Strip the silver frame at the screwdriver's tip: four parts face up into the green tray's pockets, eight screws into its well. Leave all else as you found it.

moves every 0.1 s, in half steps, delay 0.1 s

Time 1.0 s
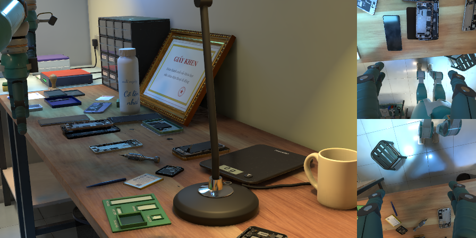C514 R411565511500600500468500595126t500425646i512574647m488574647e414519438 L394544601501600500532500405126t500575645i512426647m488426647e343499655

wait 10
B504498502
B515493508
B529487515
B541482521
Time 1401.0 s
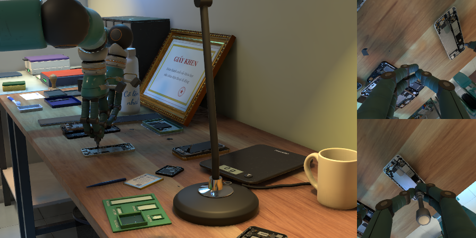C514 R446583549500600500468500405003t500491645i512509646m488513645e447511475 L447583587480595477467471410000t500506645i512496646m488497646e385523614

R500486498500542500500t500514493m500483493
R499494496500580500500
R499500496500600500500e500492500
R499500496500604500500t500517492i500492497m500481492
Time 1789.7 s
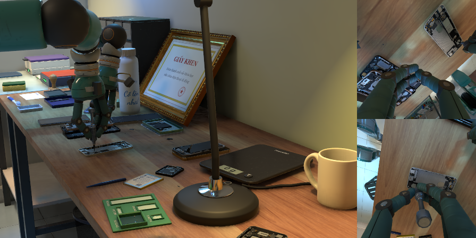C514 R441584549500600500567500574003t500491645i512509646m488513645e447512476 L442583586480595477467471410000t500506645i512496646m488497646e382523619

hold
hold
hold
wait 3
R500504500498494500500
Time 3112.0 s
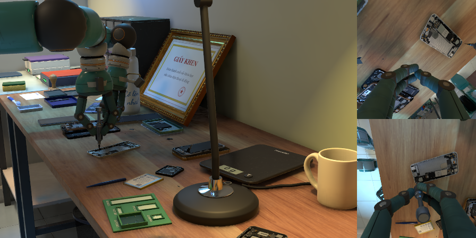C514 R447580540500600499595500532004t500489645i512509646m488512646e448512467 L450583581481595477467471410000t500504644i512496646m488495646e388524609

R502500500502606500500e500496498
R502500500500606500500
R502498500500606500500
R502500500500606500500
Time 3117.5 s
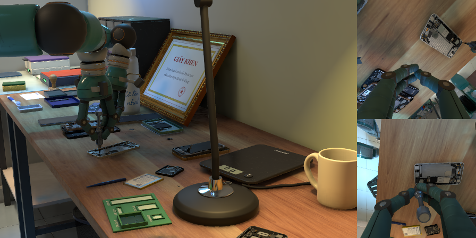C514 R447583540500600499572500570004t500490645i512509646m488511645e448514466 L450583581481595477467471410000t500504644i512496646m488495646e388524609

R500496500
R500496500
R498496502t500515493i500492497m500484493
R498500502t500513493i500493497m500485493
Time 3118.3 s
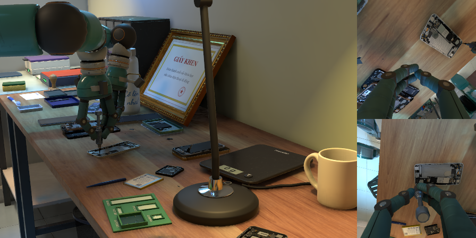C514 R447583540500600499572501570004t500489645i512509646m488512646e448514467 L450583581481595477467471410000t500504644i512496646m488495646e388524609

R500506500
hold
Rt500516492i500491496m500484493
Rt500518491i500489496m500482492
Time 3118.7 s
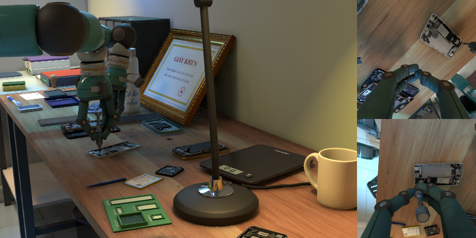C514 R447583540500600500572500570004t500489645i512509646m488511645e448514467 L450583581481595477467471410000t500504644i512496646m488495646e388524609

Rt500520489i500488495m500481491
hold
hold
hold
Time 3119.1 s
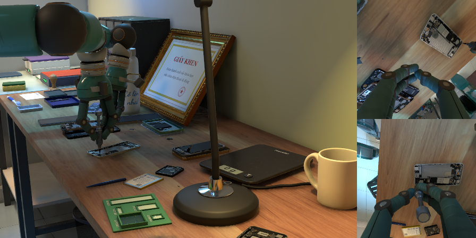C514 R447583540500600500572500570003t500490645i512509646m488512645e448514467 L450583581481595477467471410000t500504644i512496646m488495646e388524609

R500504498
R500498498e500492498
R500494498e500490498
Rt500517491i500490495m500482492
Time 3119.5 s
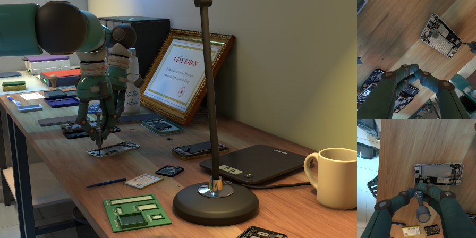C514 R447582540500600499572501570003t500490645i512509646m488512645e448513467 L450583581481595477467471410000t500504644i512496646m488495646e388524609

Rt500513494i500493497m500485494
hold
R500502500
R500504500
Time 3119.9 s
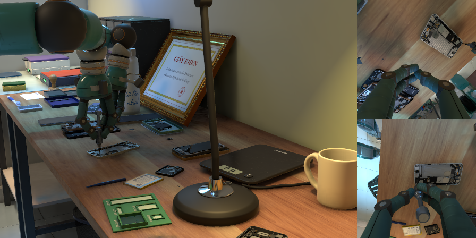C514 R447582540500600499572501570004t500489645i512509646m488512646e448513466 L450583581481595477467471410000t500504644i512496646m488495646e388524609

R500504500
R500504500
R500504500
hold
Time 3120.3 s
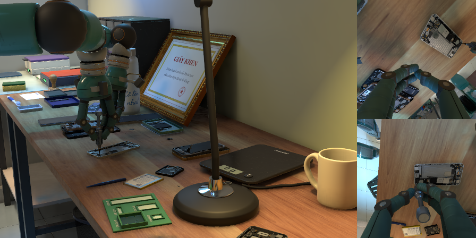C514 R447583540500600499572500570004t500489645i512509646m488512646e448513467 L450583581481595477467471410000t500504644i512496646m488495646e388524609

Rt500516492i500491496m500483492
Rt500518490i500489495m500482491
Rt500520489i500487494m500480490
hold
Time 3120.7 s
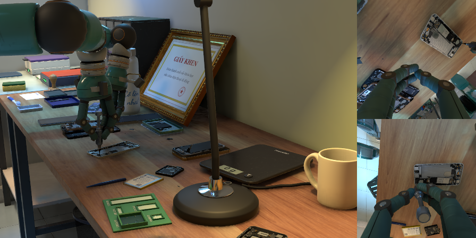C514 R447583540500600499572500570004t500490645i512509646m488512645e448513467 L450583581481595477467471410000t500504644i512496646m488495646e388524609

hold
hold
R500498498
R500494498
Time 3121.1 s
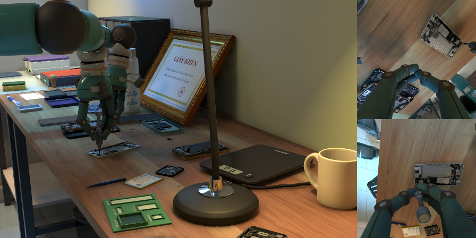C514 R447583540500600499572501570003t500490644i512509646m488512645e448513467 L450583581481595477467471410000t500504644i512496646m488495646e388524609

Rt500517492i500490496m500482492
Rt500513494i500493498m500485494
R500500500
R500502500i500493497
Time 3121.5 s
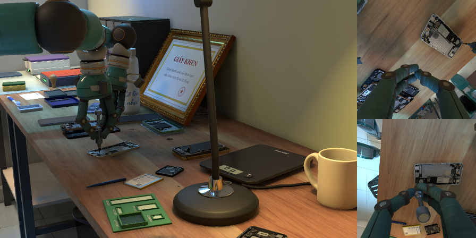C514 R447582540500600499572501570004t500489645i512509647m488512646e448513466 L450583581481595477467471410000t500504644i512496646m488495646e388524609

R500504500
R500504500
R500504500
R500504500
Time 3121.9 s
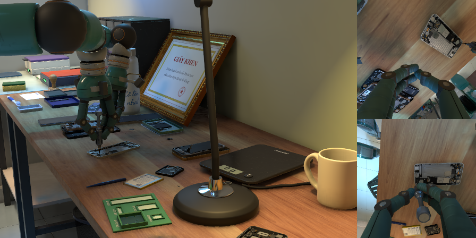C514 R447583540500600499572500570004t500489645i512509646m488512646e448513466 L450583581481595477467471410000t500504644i512496646m488495646e388524609

hold
R500504498t500516492i500491496m500483492
Rt500518491i500489495m500482491
Rt500520489i500487494m500480490
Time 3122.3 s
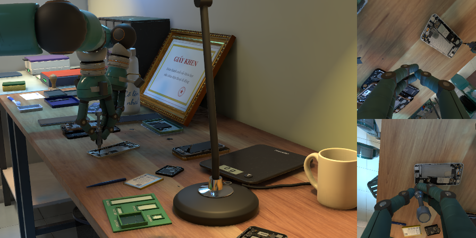C514 R447583540500600499572500570004t500489645i512509646m488512645e448513466 L450583581481595477467471410000t500504644i512496646m488495646e388524609

hold
hold
hold
hold
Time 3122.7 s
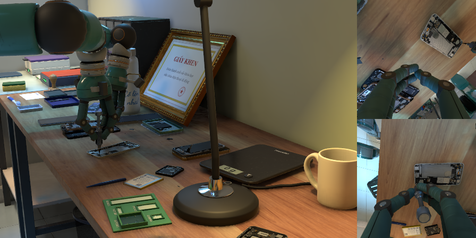C514 R447583540500600499572500570003t500490644i512509646m488512645e448513466 L450583581481595477467471410000t500504644i512496646m488495646e388524609

hold
hold
hold
hold
hold
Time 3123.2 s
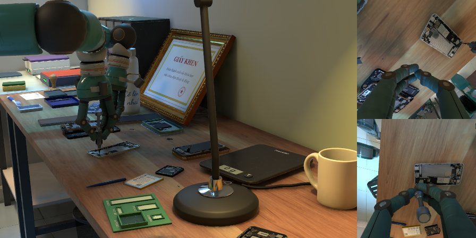C514 R447583540500600499572500570003t500490644i512509646m488512645e448513466 L450583581481595477467471410000t500504644i512496646m488495646e388524609

hold
R500504498500470500500
R498504498500438500500
R498504498500416500500
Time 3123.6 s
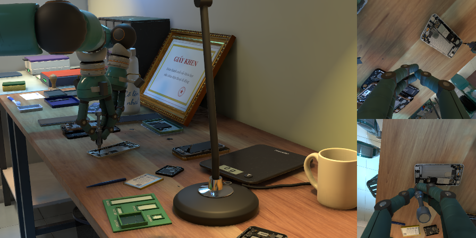C514 R447583540500600500561500579003t500490644i512509646m488512645e448514466 L450583581481595477467471410000t500504644i512496646m488495646e388524609

R499504496500402502500e500496498
R499504496500396502500
R499504496500396500500
R499504496500396500500
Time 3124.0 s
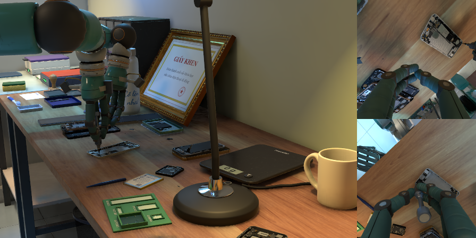C514 R446583539500600500495500600003t500490644i512509646m488512645e448513465 L450583581481595477467471410000t500504644i512496646m488495646e388524608

R501504496498394500500e500498498
R503504495498394500500
R502504498500402500500
R502504498500440500500
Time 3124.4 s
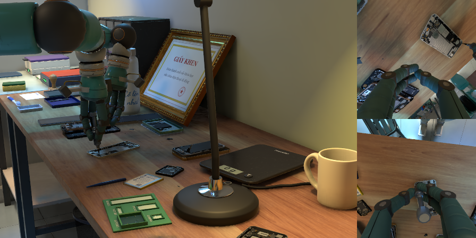C514 R447583539500600500434500575003t500490644i512509646m488512645e447513465 L450583581481595477467471410000t500504644i512496646m488495646e388524608

R502504498500478500500
hold
hold
hold
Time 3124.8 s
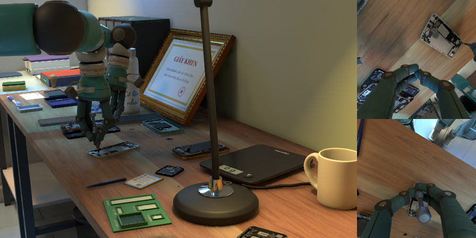C514 R447583539500600500416500554003t500490644i512509646m488512645e447513465 L450583581481595477467471410000t500504644i512496646m488495646e388524608

R500504498498494500500
R502504498498470500500
R502504500500442500500e500496500
R502504500500418500500
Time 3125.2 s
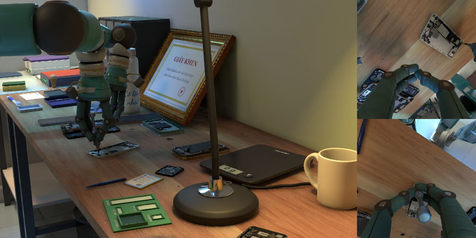C514 R447583538500600500409500541003t500490644i512509646m488512645e447513465 L450583581481595477467471410000t500504644i512496646m488495646e388524608

R504504497500404500500
R504504499500398500500
R504504499498396500500e500498502
R504504501498396500500
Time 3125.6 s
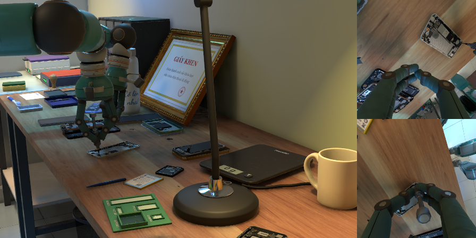C514 R447583538500600500404500473003t500490644i512509646m488512645e447513465 L450583581481595477467471410000t500504644i512496646m488495646e388524608

R502504502500396500500
R502504502500396500500
R502504500500402500500e500498502
R502504500500438500500
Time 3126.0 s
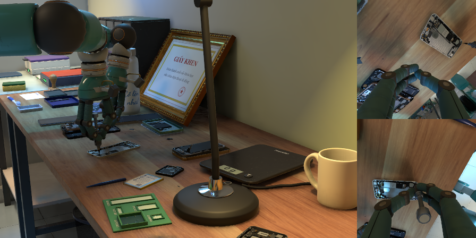C514 R448583539500600500449500414003t500490644i512509646m488512645e448513465 L450583581481595477467471410000t500504644i512496646m488495646e388524609

R500504500500476500500
hold
Lt500499500
hold
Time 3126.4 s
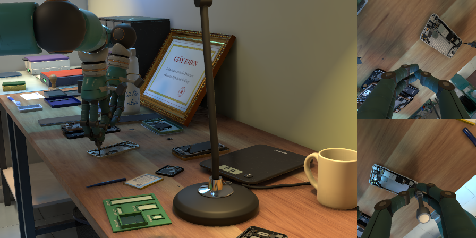C514 R448583539500600500466500406003t500490644i512509646m488512645e448513465 L450583581481595477467471410000t500504644i512496646m488495646e388524609

R500500500
R500496500 Lt500499499i500501499
R500494500
R500496502t500514494i500492497m500484493
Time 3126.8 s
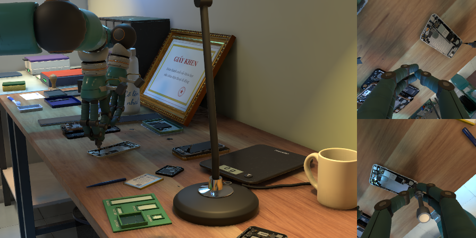C514 R448582539500600500466500406003t500490644i512509646m488512645e448513465 L450583581481595477467471410000t500504644i512496646m488495646e388524609

R500500502t500513494i500493497m500485493
R500504500
hold
R500504500
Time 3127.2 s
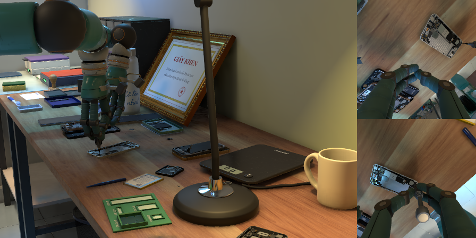C514 R448583539500600500466500406004t500489645i512509646m488512645e448513465 L450583581481595477467471410000t500504644i512496646m488495646e388524609

R500504500
R500504500
Rt500516492i500491496m500484492
Rt500518491i500489496m500482492
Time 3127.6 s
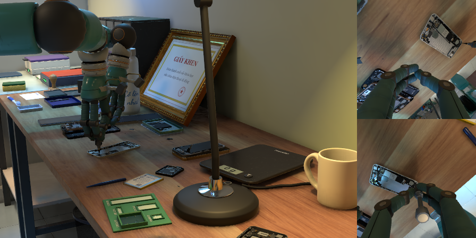C514 R448583539500600500466500406004t500489645i512509646m488512645e448513465 L450583581481595477467471410000t500504644i512496646m488495646e388524609

R500504500t500520490i500488495m500480491
hold
hold
hold
R500502500
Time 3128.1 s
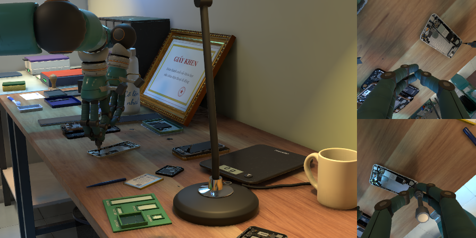C514 R448583539500600500466500406003t500490645i512509646m488512645e448513465 L450583581481595477467471410000t500504644i512496646m488495646e388524609

hold
R500500500
R500496500 Lt500499500
R500492500t500518491i500490496m500482492
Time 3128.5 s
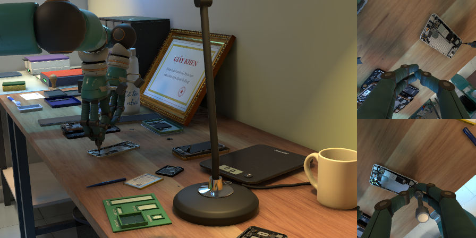C514 R448583539500600500466500406004t500490645i512509646m488512645e448513465 L450583581481595477467471410000t500504644i512496646m488495646e388524609

R500488500t500513493i500493497m500485493
R500486500500506500500
R500490498500542500500t500514494
R500496498500580500500
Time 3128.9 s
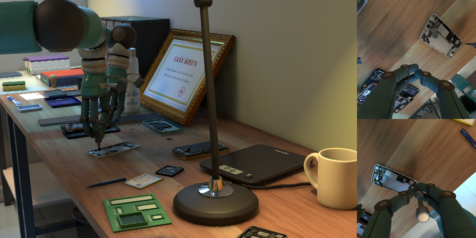C514 R448581539500600500464500407004t500489645i512509646m488512645e448512465 L450583581481595477467471410000t500504644i512496646m488495646e388524609

R498500498500600500500e500498498 Li500502500
R498500498500604500500t500516492i500491496m500484493
R498500498500604500500t500519490i500490495m500482491
R498500498500602500500t500521489i500488495m500481491e500496500
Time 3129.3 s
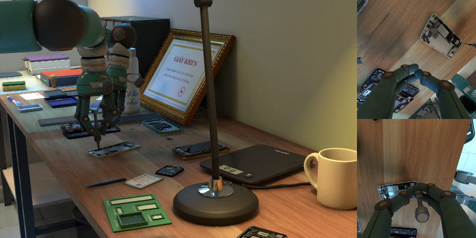C514 R448580539500600500414500449004t500489645i512509646m488512645e447512465 L450583581481595477467471410000t500504644i512496646m488495646e388524609

R498500500500602500500t500520489
R496498501500604500500
R496500501500604500500e500498500
R498500502500604500500
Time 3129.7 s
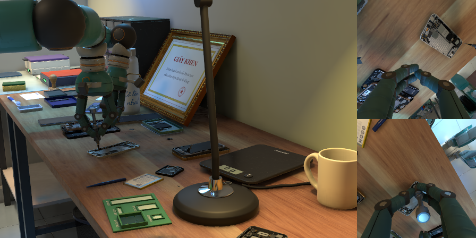C514 R447580539500600499402500522004t500490645i512509646m488512645e447512465 L450583581481595477467471410000t500504644i512496647m488495646e388524609

R498500502500602500500
R498502500500602500500e500496500
R498500502502604500500
R498498502502604500500 Lt500498500i500502499
